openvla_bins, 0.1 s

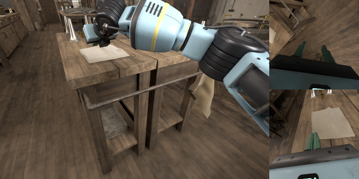R -166 -195 531, -50 4 87, 81 -34 48, 1. L -229 -21 164, -10 59 80, -41 71 -57, 54. Camera 1080, 0 -83 -55

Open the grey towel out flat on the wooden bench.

124 129 133 129 127 129 1 126 128 130 140 113 113 125
